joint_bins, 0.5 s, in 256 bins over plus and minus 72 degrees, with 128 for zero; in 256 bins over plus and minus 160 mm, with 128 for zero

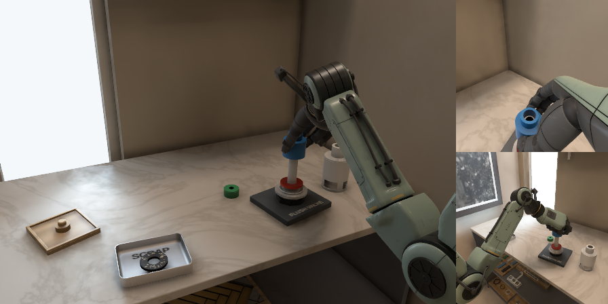R joints -7 9 122 -27 -91 73, 632 -10 172, 47 21 -86, 41 -91 0, 46, tips 21 23 149, 31 88 150, 8 88 150, -13 51 67. Torso joints 574. Base. Camera -132 484 550, 84 -35 -41, -38 -92 1

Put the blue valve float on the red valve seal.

128 120 117 127 145 137 69 128 128 128 128 128 128 128 128 128 128 128 128 128 128 128 128
